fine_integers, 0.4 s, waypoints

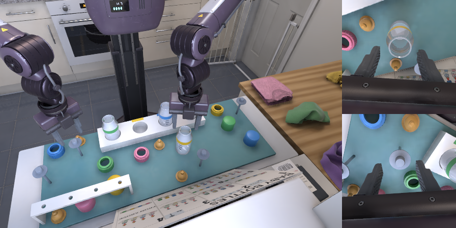R 432 -286 135, 0 0 -100, -50 87 0, 53. L 526 71 157, 0 0 -100, 39 92 0, 60. Base. Camera 905 -137 670, -63 26 -73, 35 94 3
43150,-28647,13547,-8150,30337,-42,5350,52643,7066,15735,-6225,-30780,63,6012,0,0,0

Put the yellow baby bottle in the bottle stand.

43220,-28459,13547,-8138,30322,-64,5350,52643,7066,15735,-6224,-30791,77,6012,-16,19,5
